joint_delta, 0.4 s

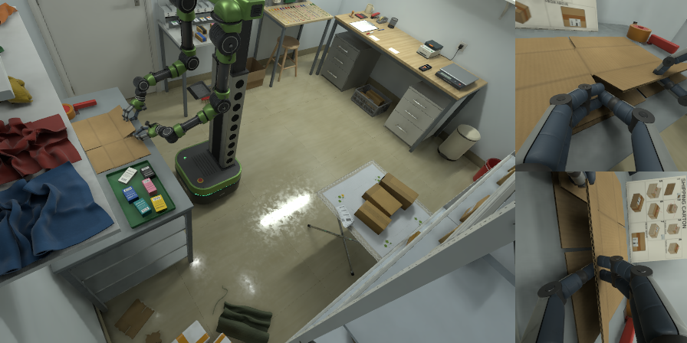R joints -6 -11 96 15 -66 -14, 530 -110 50, 81 35 -47, 49 1 87, 0, tips 0 -12 143, 12 2 143, -12 2 144. L joints -7 -6 73 86 -61 0, 523 21 33, 80 -46 -38, -47 -88 8, 0, tips 0 4 144, 12 -4 146, -12 -4 145. Torso joints 715. Base. Camera 809 1331 1333, -46 -43 -77, -81 57 16

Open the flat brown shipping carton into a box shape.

R512593489505244547500t500527484i500481488m500479488 L498501488497501504500t500499500i500500500m500499501 B500500500
